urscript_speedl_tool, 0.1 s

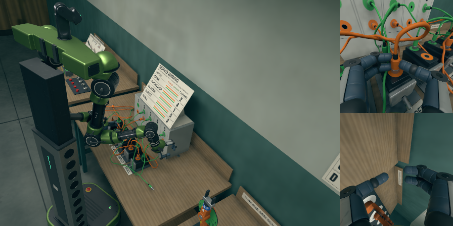R 143 1124 1131, 79 57 23, 47 -81 35, 30, tips 0 -24 129, 12 22 130, -12 23 130. L -234 1261 1464, 98 17 6, 5 7 -100, 11, tips 0 12 126, 12 -16 130, -12 -15 130. Base. Camera 1359, 7 59 81, 99 -11 0

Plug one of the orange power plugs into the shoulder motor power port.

speedl(in_tool([0.002, 0.001, 0.003, 0.00, 0.00, 0.00]), a=5) # right
rq_move(195) # right
set_thumb([0.000, 0.000, 0.000]) # right
set_index([0.000, 0.000, 0.000]) # right
set_middle([0.000, 0.000, 0.000]) # right
speedl(in_tool([0.000, 0.000, 0.000, 0.00, 0.00, 0.00]), a=5) # left
rq_move(255) # left
set_thumb([0.000, 0.000, 0.000]) # left
set_index([0.000, 0.000, 0.000]) # left
set_middle([0.000, 0.000, 0.000]) # left
set_base([0.000, 0.000, 0.00])
